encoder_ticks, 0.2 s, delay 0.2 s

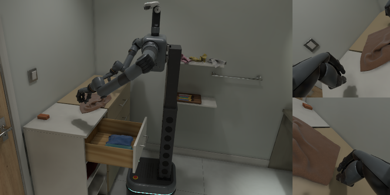R joints 46 68 -92 124 7 -55 94, 469 -145 1019, 0 1 -100, 99 12 0, 6, tips 17 36 124, 24 58 125, 6 58 124, -14 58 121. L joints -12 91 -27 106 -33 7 104, 492 363 1089, 23 -7 -97, -87 43 -24, 6, tips 17 -36 124, 25 -58 125, 6 -58 124, -14 -58 121. Torso joints 887. Base. Camera -30 1776 1735, 6 -92 -38, -99 -9 5
2575,2824,1004,3456,2125,1427,3120,6,17,36,124,24,58,125,6,58,124,-14,58,121,1909,3080,1744,3253,1678,2128,3230,6,17,-36,124,25,-58,125,6,-58,124,-14,-58,121,887,0,0,2048

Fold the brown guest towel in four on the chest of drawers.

2577,2827,1005,3460,2128,1426,3119,6,17,36,123,24,59,125,6,58,124,-14,58,121,2029,2971,1607,3292,1792,1806,3225,6,17,-35,124,25,-58,125,6,-59,125,-14,-59,121,885,0,0,2048
